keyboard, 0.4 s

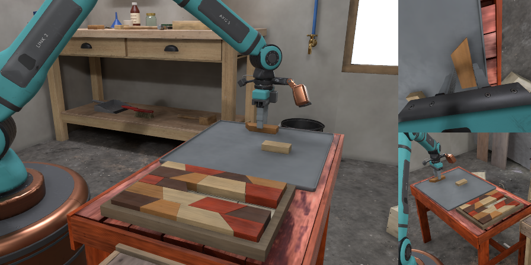R 214 332 1145, 0 100 0, 43 0 90, 38. Camera 926, 0 30 95, 100 1 0

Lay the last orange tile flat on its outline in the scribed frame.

> r8 x10
